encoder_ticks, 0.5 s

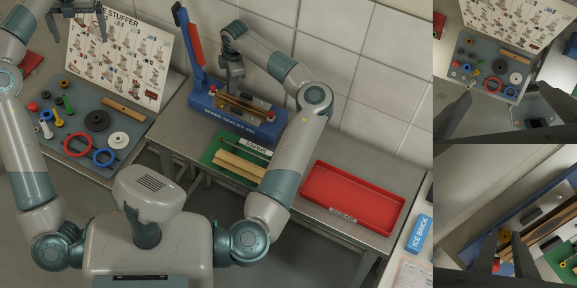R joints 103 31 -100 77 -78 87 -60, 717 -211 904, 2 4 -100, -97 -25 -3, 26. L joints 135 20 -125 56 -47 101 -153, 681 231 1192, 0 0 -100, 0 -100 0, 128. Torso joints 571. Base. Camera -488 -181 2447, 53 1 -85, 0 -100 -2
3216,2405,911,2925,1159,3036,1366,26,3584,2272,626,2683,1513,3202,311,128,571,0,0,2048

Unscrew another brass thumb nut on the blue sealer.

3194,2408,953,2926,1131,3059,554,16,3585,2271,626,2681,1513,3204,309,128,570,0,0,2048
